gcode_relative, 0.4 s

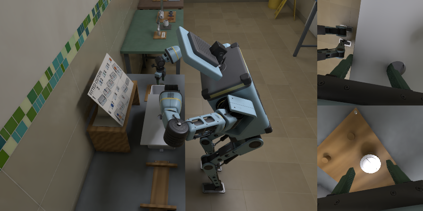R 484 -470 74, 0 1 -100, -43 -90 0, 77. L 372 126 281, 0 0 -100, 100 0 0, 78. Base. Camera 338 1028 1264, 8 -71 -70, -100 -8 -4

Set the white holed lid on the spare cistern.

T2 G91 G1 X1.1 Y-95.7 Z-4.7 A0.0 B0.0 C0.0 S68.2
